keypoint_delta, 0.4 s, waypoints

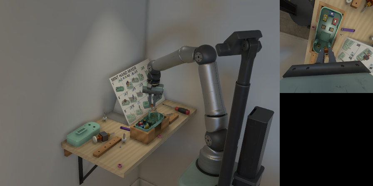R 105 917 1713, 0 100 0, -98 0 19, 12. Base. Camera 1080, 2 44 90, 100 -4 0

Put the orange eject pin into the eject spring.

R542531534488500506512500497 B500500500
